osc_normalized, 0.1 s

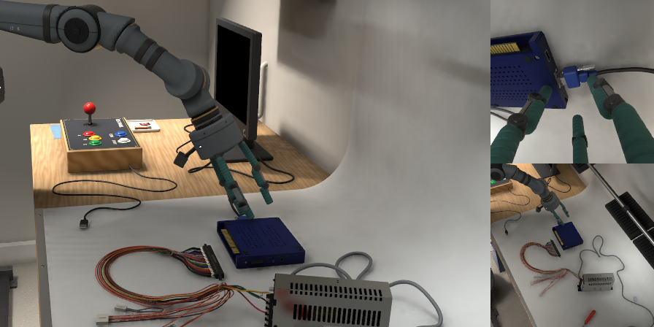R 705 24 43, 49 -11 -87, -62 65 -44, 59. Base. Camera 653 -1263 563, 2 95 -31, 100 -1 4

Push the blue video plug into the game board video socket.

[0.000, 0.000, 0.000, 0.000, 0.000, 0.000, -0.01, 0.000, 0.000, 0.000]
